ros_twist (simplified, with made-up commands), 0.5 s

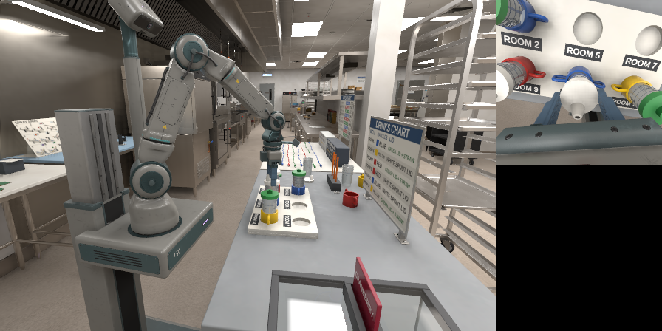R 390 272 118, 0 0 -100, 36 -93 0, 57. Base. Camera 537 -639 422, -25 93 -26, 97 25 0

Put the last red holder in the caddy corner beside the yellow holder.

twist: {linear: {x: 0.000, y: 0.001, z: 0.001}, angular: {x: 0.00, y: -0.01, z: 0.00}}
gripper: {position: 0.082}
cmd_vel: {linear: {x: 0.000, y: 0.000}, angular: {z: 0.000}}
